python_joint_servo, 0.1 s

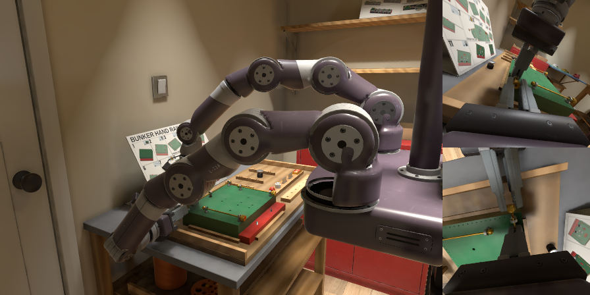R joints -23 55 20 58 0 47 113, 537 11 88, 0 0 -100, 100 0 0, 3. L joints 13 92 23 27 -100 -98 -127, 537 72 82, 0 -100 0, -97 0 25, 15. Torso joints 772. Base. Camera -58 747 494, 53 -81 -24, -84 -54 -3
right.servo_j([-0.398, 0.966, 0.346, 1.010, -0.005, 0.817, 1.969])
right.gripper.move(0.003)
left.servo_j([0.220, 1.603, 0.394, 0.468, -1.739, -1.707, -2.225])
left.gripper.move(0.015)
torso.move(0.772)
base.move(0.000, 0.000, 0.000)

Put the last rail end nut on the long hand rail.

right.gripper.move(0.000)
left.servo_j([0.215, 1.597, 0.406, 0.461, -1.737, -1.702, -2.273])
left.gripper.move(0.000)
